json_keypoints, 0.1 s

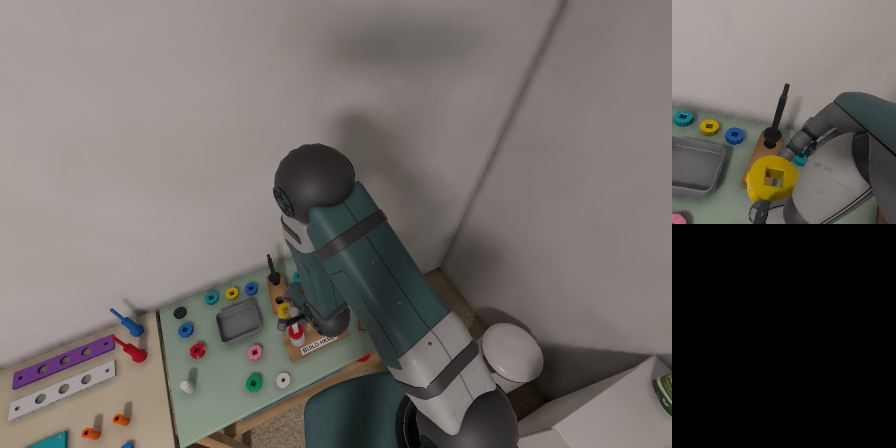R 395 247 250, -1 44 -90, 100 3 0, 26, tips 15 18 124, 15 74 125, 7 44 63. Base. Camera 15 163 1071, 62 -7 -78, -12 -99 0
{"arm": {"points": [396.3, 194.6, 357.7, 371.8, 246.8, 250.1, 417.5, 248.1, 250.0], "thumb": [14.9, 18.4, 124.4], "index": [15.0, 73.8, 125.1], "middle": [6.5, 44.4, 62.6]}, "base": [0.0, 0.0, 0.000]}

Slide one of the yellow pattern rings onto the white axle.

{"arm": {"points": [398.6, 184.2, 348.6, 382.9, 237.0, 241.0, 413.0, 237.3, 240.9], "thumb": [15.9, 28.8, 122.4], "index": [16.1, 63.5, 123.4]}, "base": [0.0, 0.0, -0.001]}
